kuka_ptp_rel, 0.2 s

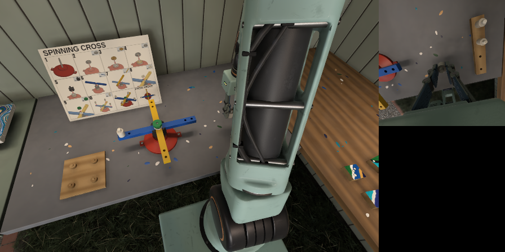R joints 4 17 -23 121 9 43 -33, 388 -166 116, 0 -1 -100, 0 -100 1, 22. Torso joints 370. Base. Camera -10 115 647, 57 -16 -81, -28 -96 0

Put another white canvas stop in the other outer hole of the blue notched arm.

PTP_REL {A1 -5.57, A2 -2.60, A3 1.18, A4 0.88, A5 -1.96, A6 1.25, A7 8.03}
GRIP(12.7)
